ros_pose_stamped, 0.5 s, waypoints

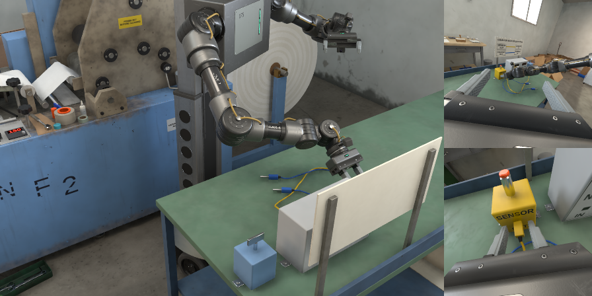R 718 -288 55, 76 -32 -57, -39 -92 0, 42. L 463 127 338, 36 -93 -7, -93 -36 -4, 110. Base. Camera 1000 -1526 912, -47 72 -51, 84 54 0
right_pose: {position: {x: 0.7175, y: -0.2884, z: 0.0547}, orientation: {x: 0.868, y: -0.175, z: 0.456, w: 0.091}}
right_gripper: {position: 0.0420}
left_pose: {position: {x: 0.4629, y: 0.1269, z: 0.3385}, orientation: {x: 0.595, y: -0.425, z: 0.572, w: 0.372}}
left_gripper: {position: 0.1100}
base: {forward: 0.0000, left: 0.0000, turn_left: 0.000}

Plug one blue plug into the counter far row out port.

right_pose: {position: {x: 0.6617, y: -0.2867, z: 0.1125}, orientation: {x: 0.880, y: -0.129, z: 0.452, w: 0.068}}
left_pose: {position: {x: 0.4628, y: 0.1268, z: 0.3385}, orientation: {x: 0.595, y: -0.425, z: 0.572, w: 0.372}}
